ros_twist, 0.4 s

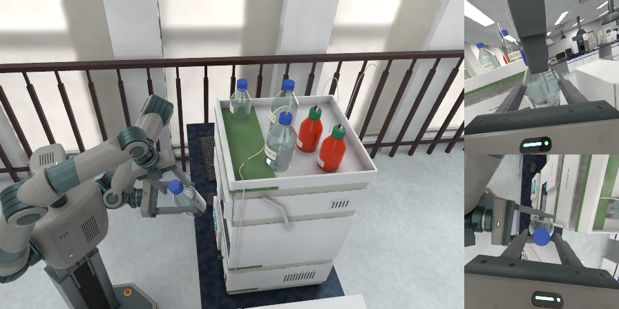R 457 219 1719, 16 37 -91, 68 63 38, 70. L 485 262 1644, 77 64 0, 63 -75 -20, 82. Camera 1038 -315 2625, -40 59 -70, 80 60 5

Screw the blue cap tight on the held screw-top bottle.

right_twist: {linear: {x: -0.023, y: -0.081, z: 0.121}, angular: {x: 0.01, y: 0.02, z: -0.09}}
right_gripper: {position: 0.070}
left_twist: {linear: {x: -0.011, y: 0.011, z: 0.031}, angular: {x: -0.04, y: 0.03, z: -0.02}}
left_gripper: {position: 0.072}
